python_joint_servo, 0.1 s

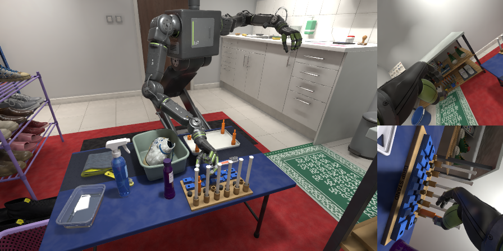R joints 9 24 -29 70 -52 -35 23, 534 -360 95, 41 -76 -50, 88 48 0, 29, tips 14 24 125, 24 69 125, 7 69 125, -10 40 66, -21 39 59. L joints 73 113 -75 121 119 -29 -28, 393 412 499, 36 -14 -92, -85 35 -39, 30, tips 15 -24 124, 21 -69 126, 4 -70 125, -13 -71 121, -27 -72 110. Torso joints 308. Base. Camera 980 -777 631, -70 54 -47, 61 79 0
right.servo_j([0.164, 0.411, -0.510, 1.216, -0.913, -0.614, 0.400])
right.gripper.move(0.029)
right.move_thumb(0.014, 0.024, 0.125)
right.move_index(0.024, 0.069, 0.125)
right.move_middle(0.007, 0.069, 0.125)
right.move_ring(-0.010, 0.040, 0.066)
right.move_little(-0.021, 0.039, 0.059)
left.servo_j([1.275, 1.967, -1.307, 2.111, 2.075, -0.500, -0.488])
left.gripper.move(0.030)
left.move_thumb(0.015, -0.024, 0.124)
left.move_index(0.021, -0.069, 0.126)
left.move_middle(0.004, -0.070, 0.125)
left.move_ring(-0.013, -0.071, 0.121)
left.move_little(-0.027, -0.072, 0.110)
torso.move(0.308)
base.move(0.000, 0.000, 0.000)

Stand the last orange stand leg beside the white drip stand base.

right.servo_j([0.207, 0.404, -0.497, 1.096, -0.985, -0.539, 0.487])
right.move_thumb(0.015, 0.024, 0.125)
right.move_ring(-0.010, 0.041, 0.065)
right.move_little(-0.021, 0.040, 0.059)
left.gripper.move(0.031)
left.move_index(0.021, -0.070, 0.126)
left.move_middle(0.004, -0.070, 0.126)
